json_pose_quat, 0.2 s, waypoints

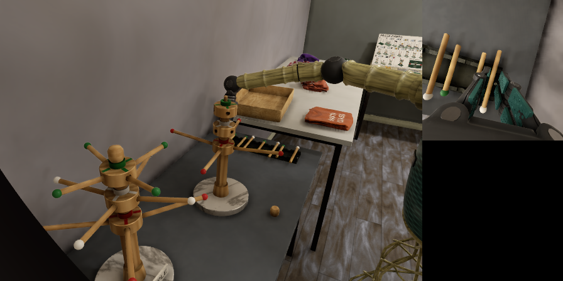R 975 -350 75, -2 31 -95, 100 6 -1, 20. Camera 330 903 756, 44 -76 -47, -86 -51 2
{"arm": {"position": [0.975, -0.350, 0.075], "rotation": [0.116, -0.677, -0.719, -0.106], "gripper": 0.020}}

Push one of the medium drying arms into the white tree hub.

{"arm": {"position": [0.978, -0.360, 0.068], "rotation": [0.114, -0.677, -0.719, -0.106]}}
